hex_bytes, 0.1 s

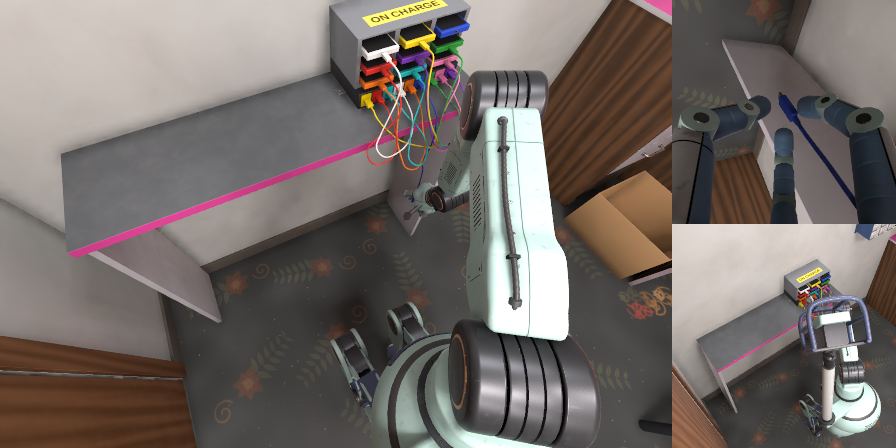R 277 879 564, -8 86 50, -15 -51 85, 26, tips 0 -21 147, 18 11 146, -18 11 147. Base. Head -25 62. Camera 1389, 0 88 47, 100 0 0

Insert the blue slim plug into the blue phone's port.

800800800800800800CFA800800800800800800800800800800800800800800
